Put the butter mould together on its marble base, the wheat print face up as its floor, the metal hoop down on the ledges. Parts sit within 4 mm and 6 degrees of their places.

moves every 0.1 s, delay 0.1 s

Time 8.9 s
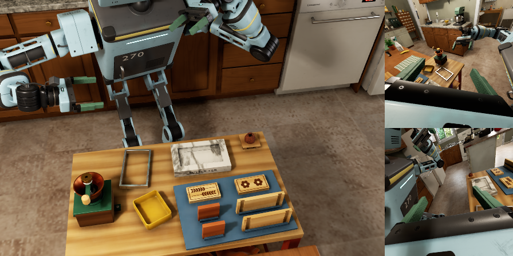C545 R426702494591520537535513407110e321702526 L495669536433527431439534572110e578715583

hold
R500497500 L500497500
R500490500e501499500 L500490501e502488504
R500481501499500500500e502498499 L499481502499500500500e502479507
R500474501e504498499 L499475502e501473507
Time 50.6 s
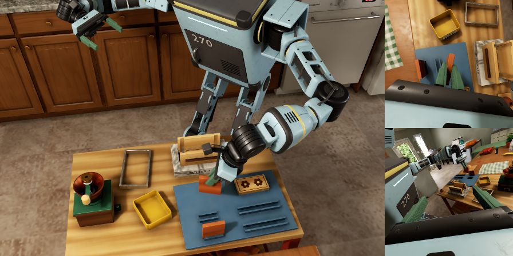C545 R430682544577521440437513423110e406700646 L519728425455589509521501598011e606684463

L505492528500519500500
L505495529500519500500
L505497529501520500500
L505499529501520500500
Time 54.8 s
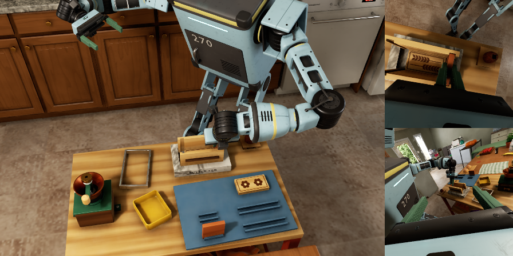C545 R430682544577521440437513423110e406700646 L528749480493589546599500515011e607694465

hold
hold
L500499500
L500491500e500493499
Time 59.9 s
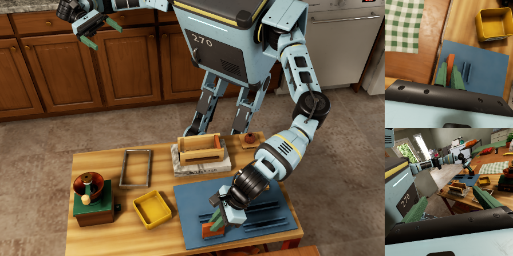C545 R430682544577521440437513423110e407700646 L521753399453587490479500598011e595694463

hold
hold
L500492500
L500482500500499500500
L500469501500497500500
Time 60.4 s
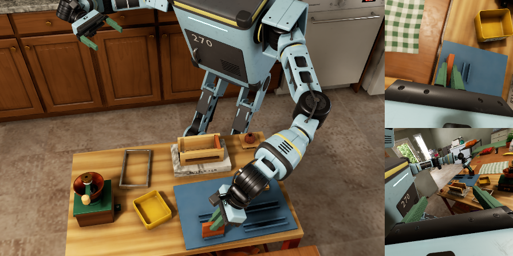C545 R430682544577521440437513423110e407700646 L521751399452587490479500598011e595693463

L499462504500493500500
L497459508500488500500
L495463513500484500500
L494469518500482501500e515481501
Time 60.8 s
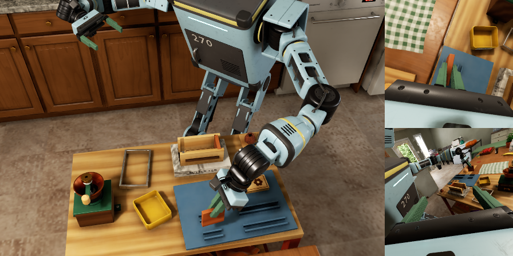C545 R430682544577521440437513423110e407700646 L520735401454587483466500594011e600686462

L493476523500482501500
L491482527500481500500
L490488530500481500500
L490492531500481500500
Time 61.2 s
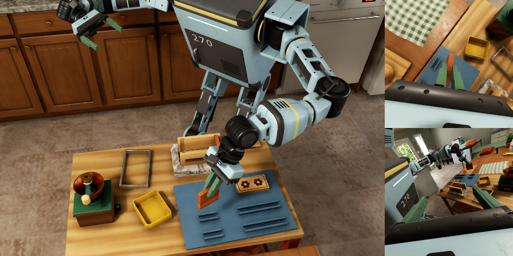C545 R430682544577521440437513423110e407700646 L516725412461587471441500581011e605680463

L490496532501481500500
L490499532501482501500
L490500533500482501500
L490500533500481500500
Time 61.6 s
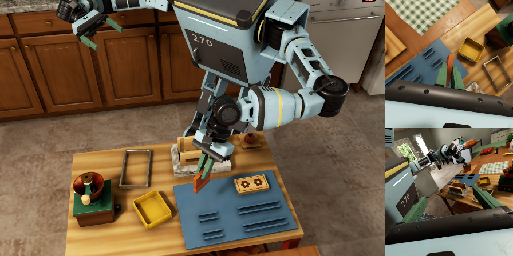C545 R430682544577521440437513423110e407700646 L512724425469587462422500562011e604679463

L490499533501481500500
L490499533501481500500e476497496
L490500534500481500500e472497497
L490501535500481500500e468499498
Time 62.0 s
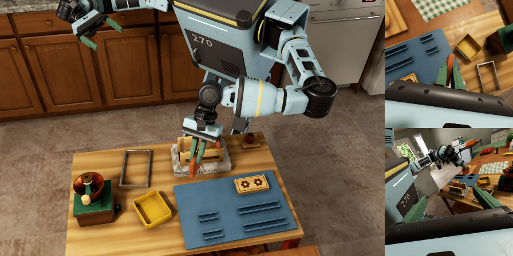C545 R430682544577521440437513423110e407700646 L508724440481588455408500538011e595678461

L490500534500481501500e468500499
L491501534501481500500e467501500
L491499534501482500500e464499502
L490499535500482500500e462492504
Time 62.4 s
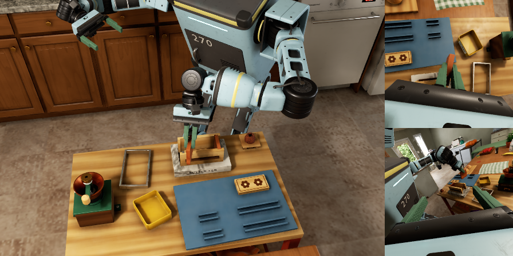C545 R430682544577521440437513423110e407700646 L503724454494588452401500511011e582678460

L490501537500482500500e461484506
L489504537500485501500e463480508
L490509534500490501500e467482509
L494514520501495500500e481485506
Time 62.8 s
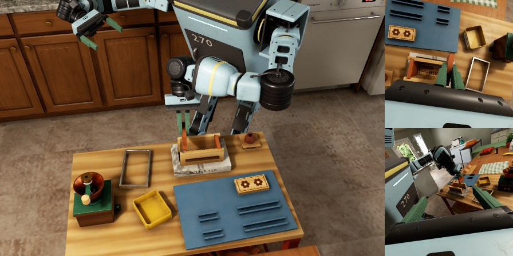C545 R429682544577521440437513423110e407700646 L498725470505587452401500488011e565672462

L498515507e490491504
L500510500e498495501
hold
hold
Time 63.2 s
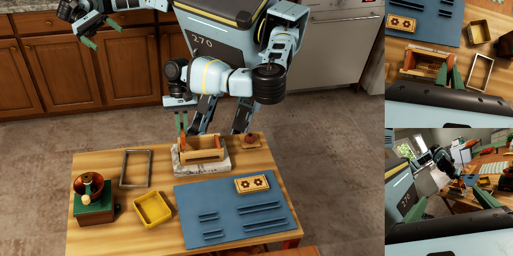C545 R430682544577521440437513423110e406700646 L497730473507588453401500485011e560668464

hold
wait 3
L501503499
L502505499
L501505499
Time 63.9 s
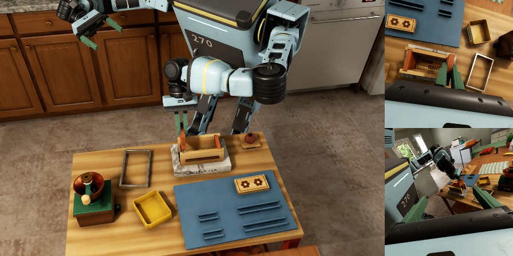C545 R430682544577521440437513423110e406700646 L498731473507588453401500485011e560669464

L500504500
L500504500
L500505500
L500508500
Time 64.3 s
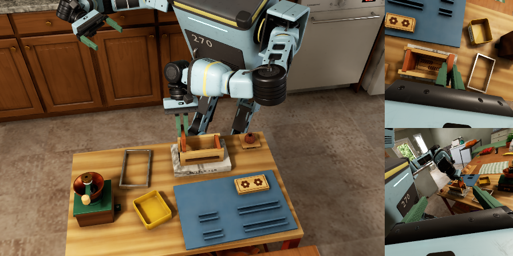C545 R430682544577521440437513423110e406700646 L498732473507588453401500485011e560669464

L500511500
L500517500
L500522501
L500525501
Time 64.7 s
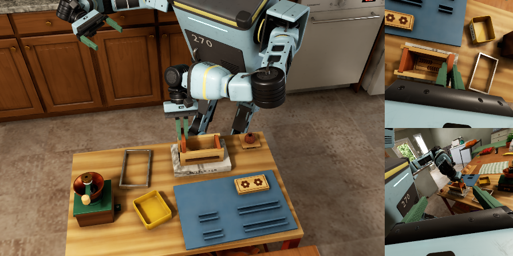C545 R430682544577521440437513423110e406700646 L498737473507588453401500485011e560672464

L500524500
L500520500
L500514500
L500509500
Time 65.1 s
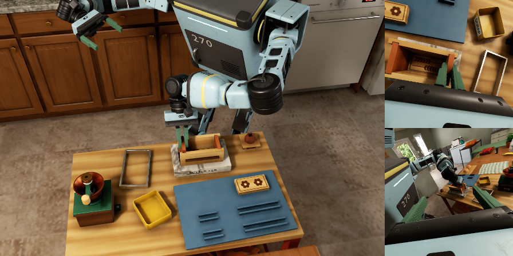C545 R430682544577521440437513423110e406700646 L498747473507588453401500485011e559678464

L500506500
hold
hold
hold
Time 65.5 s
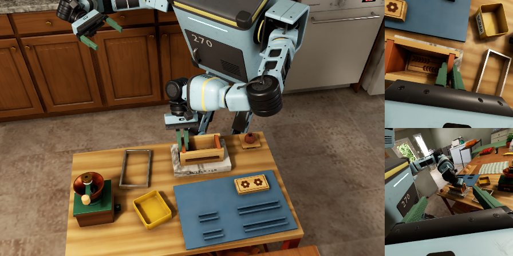C545 R430682544577521440437513423110e406700646 L498750473507588453401500485011e558680464

hold
L500501501500500500513
hold
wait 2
L500495499
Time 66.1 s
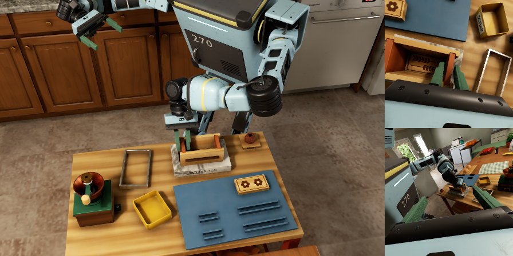C545 R430682544577521440437513423110e406700646 L498750473507588453401500485024e558680464

L500487500
L495479499499501500500e497485501
L485472498499502500500
L472474497500503500500
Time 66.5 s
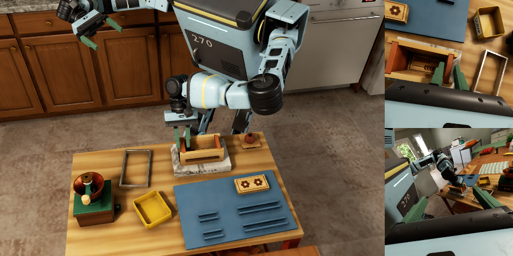C545 R430682544577521440437513423110e406700646 L496744473506588452401500486024e557675465

L458487496500505499500
L450499495499506499500
L448504496499507500500
L450511496499506501540
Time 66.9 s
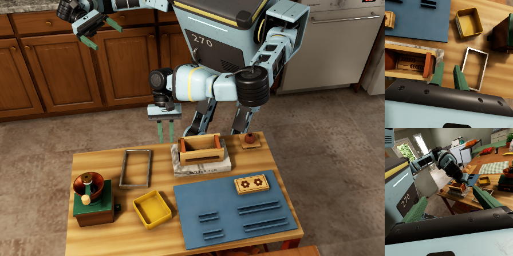C545 R430682544577521440437513423110e406700646 L481739471504588452400501492024e547674469

L453521496499504501540
L461529496499502501540
L469535497499501501540
L480533498499501500540
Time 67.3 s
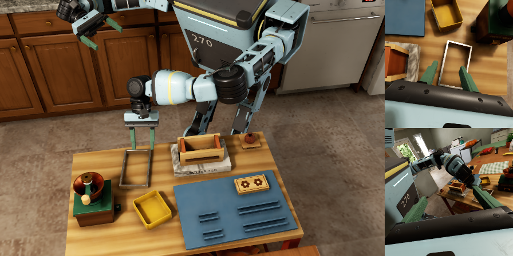C545 R430682544577521440437513423110e406700646 L460749469501587451400500498067e530683480

L488526499500500500536
L494515499500500501500
hold
L500502500
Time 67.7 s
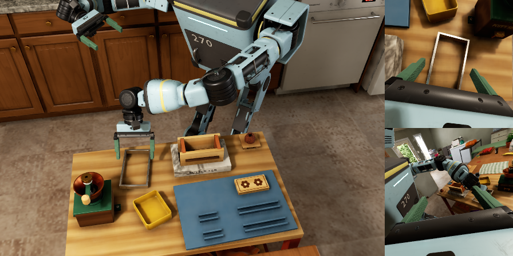C545 R430682544577521440437513423110e406700646 L455758468501587451400500498110e527688484

hold
hold
hold
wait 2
L500506498
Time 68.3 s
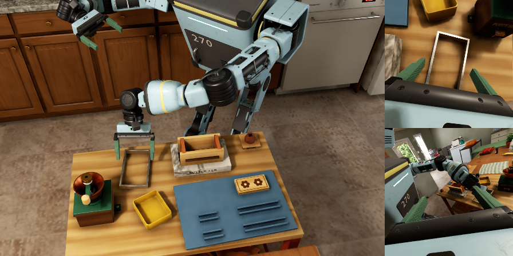C545 R430682544577521440437513423110e406700646 L455758468501587451400500498110e527688484

L500512496
L500516494
L500516493501500500500
L500515493
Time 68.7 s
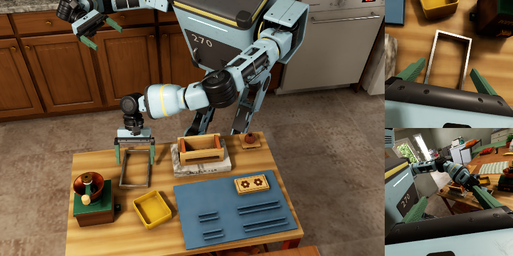C545 R430682544577521440437513423110e406700646 L455764466501587451400500498110e527691485

L500511494
L500506497
hold
hold
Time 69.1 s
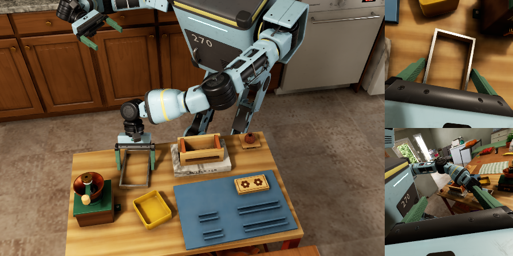C545 R430682544577521440437513423110e406700646 L455768464501588452400500498110e526694486

L500500500500500500477
hold
hold
hold
hold
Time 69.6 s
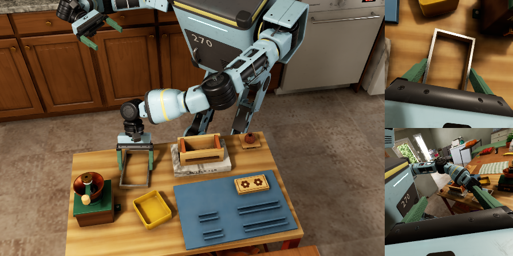C545 R430682544577521440437513423110e406700646 L455768464501588452400500498097e526694486

hold
L500491500
L500481500500501500500
L502470500500506500500e508477487
L504464501500511500500
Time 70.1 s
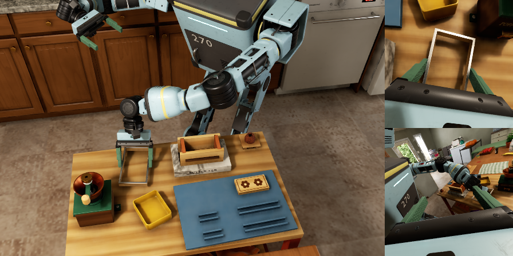C545 R429682544577521440437513423110e406700646 L455762464500588452400500500097e527691484

L506464501500515500500
L509470502500517499500
L512473502500518499500
L515476503500518500500
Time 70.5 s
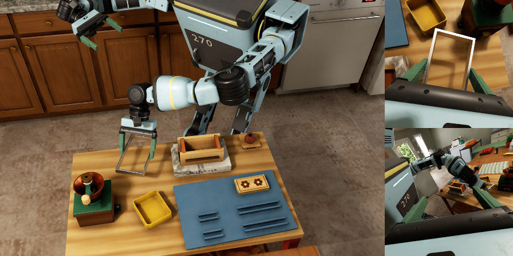C545 R430682544577521440437513423110e407700646 L458748465489587453403500523097e535680476

L519478504500519500500
L522481504501518499500
L524485505501518499500
L526489505500518500500
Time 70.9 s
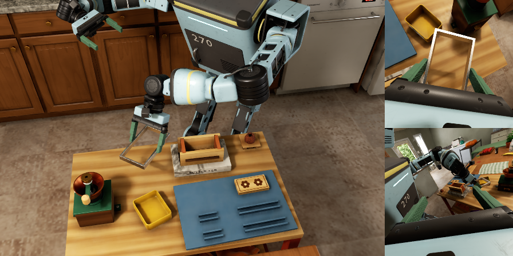C545 R430682544577521440437513423110e407700646 L467739467476587458413500549097e548673468

L527492505500518500500
L528495505500518499500e538491489
L529497506501518499500e538493491
L529499506501518500500e539495493
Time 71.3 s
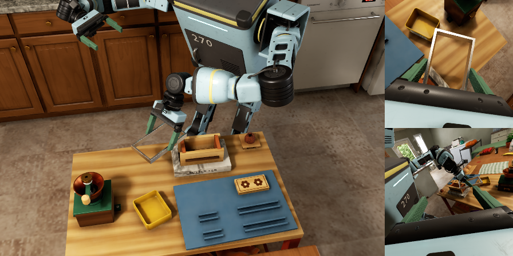C545 R430682544577521440437513423110e407700646 L478735470465587466430500571097e565669463

L530500506500518500500e542498494
L529499506500518500500
L530501506501519499500
L530500506501519499500
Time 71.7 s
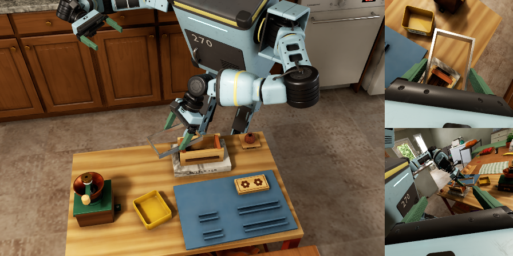C545 R430682544577521440437513423110e407700646 L491735473457587477452499588097e582668460

L531500506500518500500
L531501506500517500500
L533505506500515500500
L532508506500511499500e534504508
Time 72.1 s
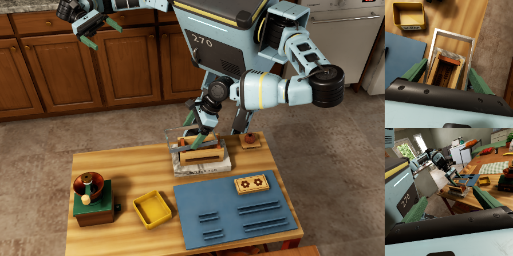C545 R430682544577521440437513423110e407700646 L504735475452587489477499597097e600669462

L521513504501506499500e520504505
L507515501e505505501
L501511500500500500500e498504500
L499503500
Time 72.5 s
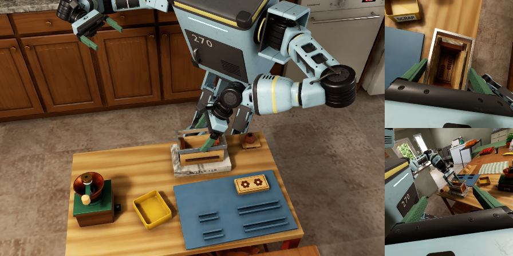C545 R429682544577521440437513423110e407700646 L512741477452587494485499599097e610671464

hold
hold
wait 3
L500501499500500501500
L500503498
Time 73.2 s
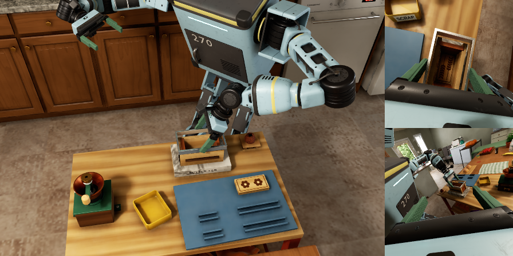C545 R430682544577521440437513423110e407700646 L511741477452587493485499599097e609671464

L500504499500500501500
L500503500
L500503500
L500504500
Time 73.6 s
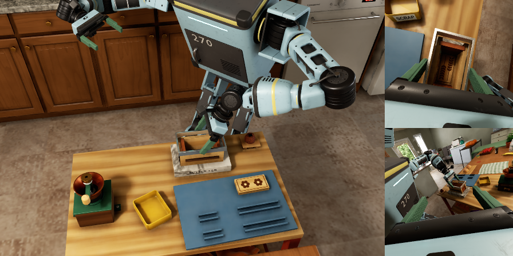C545 R430682544577521440437513423110e407700646 L511743476451587493485499599097e610672464

L500507501
L500509501
L500511500
L500511500
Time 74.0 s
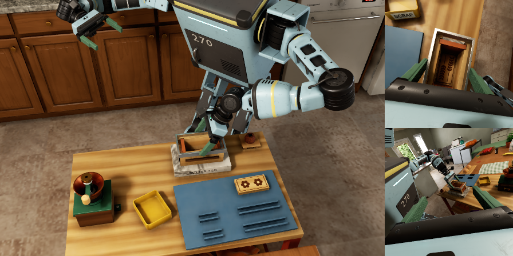C545 R430682544577521440437513423110e407700646 L511746477450587493485499599097e609674464

L500509500
L501507500
hold
L500501500
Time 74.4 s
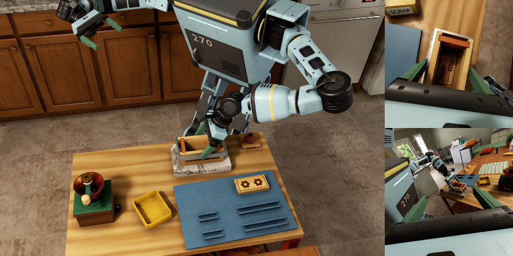C545 R430682544577521440437513423110e407700646 L511750477450587493485499599097e609676464

hold
hold
L500501500500501500513
hold
L500501500500500500500
